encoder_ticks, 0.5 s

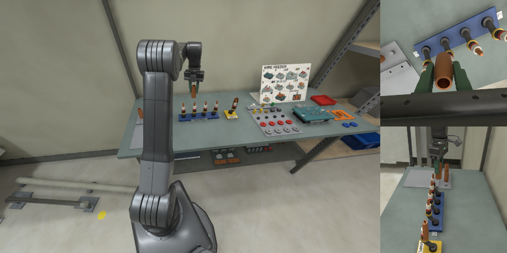R joints 36 44 48 0 89 6, 525 -418 217, 0 1 -100, -67 -74 -1, 31. Torso joints 431. Base. Camera -97 -42 620, 62 -35 -70, -49 -87 0
2458,2546,2590,2051,3057,2118,31,431,0,0,2048

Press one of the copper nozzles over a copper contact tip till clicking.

2582,2595,2499,2050,3100,2083,0,431,0,0,2048
